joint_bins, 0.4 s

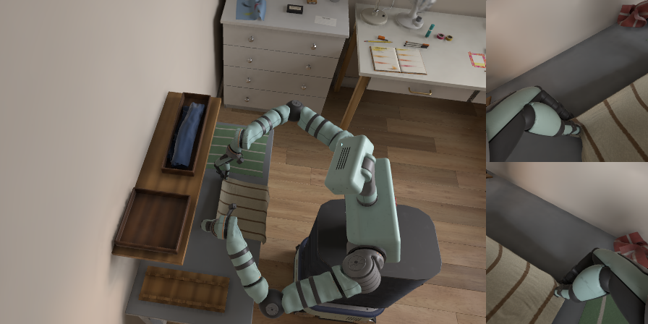R joints 88 65 -55 98 99 -79 87, 640 -147 827, -18 38 -91, 98 -2 -20, 0, tips 13 32 105, 14 43 105, 3 39 106. L joints 80 40 -31 92 90 -107 93, 646 74 828, -20 -35 -91, -98 3 20, 0, tips 13 -33 106, 17 -41 105, 6 -40 106. Torso joints 85. Base. Camera 522 623 2111, 3 -55 -83, -99 -11 4

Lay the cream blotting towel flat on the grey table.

130 107 131 84 122 139 97 0 128 128 128 128 128 128 128 128 128 136 113 134 82 107 157 87 0 128 128 128 128 128 128 128 128 128 128 128 128 128
